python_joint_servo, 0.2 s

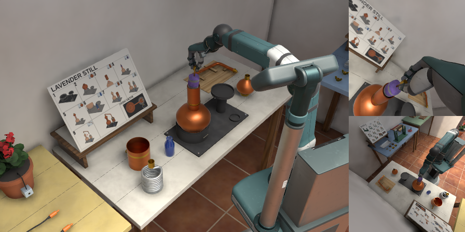R joints -15 1 93 47 1, 560 149 382, 5 3 -100, 97 24 6, 7, tips 16 34 125, 21 57 126, 4 55 125. Torso joints 482. Base. Camera -605 764 1264, 69 -31 -66, -41 -91 0
arm.servo_j([-0.258, 0.010, 1.615, 0.815, 0.025])
arm.gripper.move(0.007)
arm.move_thumb(0.016, 0.034, 0.125)
arm.move_index(0.021, 0.057, 0.126)
arm.move_middle(0.004, 0.055, 0.125)
torso.move(0.482)
base.move(0.000, 0.000, 0.000)

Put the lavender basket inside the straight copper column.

arm.servo_j([-0.257, 0.010, 1.674, 0.758, 0.023])
arm.gripper.move(0.000)
arm.move_thumb(0.017, 0.043, 0.122)
arm.move_index(0.021, 0.051, 0.124)
arm.move_middle(0.004, 0.051, 0.123)
